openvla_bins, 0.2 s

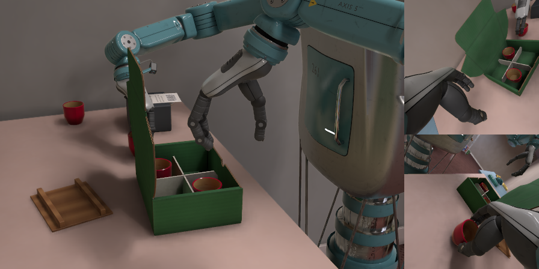R -148 7 1206, -8 94 32, 46 32 -83, 51, tips 15 12 124, 21 79 125, 4 78 125. L 48 2 777, 14 91 38, 99 -11 -10, 63, tips 15 -8 124, 21 -86 125, 4 -86 125. Base. Camera 525, 0 -92 -39

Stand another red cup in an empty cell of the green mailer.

128 126 127 128 128 128 96 128 129 128 128 127 128 128 127 128 128 128 128 128 128 128 169 128 128 128 128 128 128 128 128 128 128 128 128
